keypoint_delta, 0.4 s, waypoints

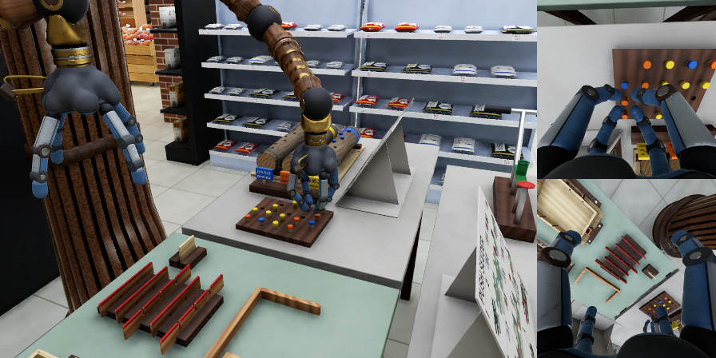R -326 282 705, 0 100 0, 48 0 87, 195, tips 0 -110 179, 109 0 179, 0 109 179, -109 0 179. L 111 537 1018, -1 100 1, -95 -1 -31, 29, tips 0 25 179, 24 0 179, 0 -24 179, -24 0 179. Base. Camera 621, -1 41 91, 100 2 0

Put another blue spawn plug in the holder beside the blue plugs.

R500500500500501500500500500 L495512482497499496505499498t500500500i500500501m500501500r501500500 B500500500
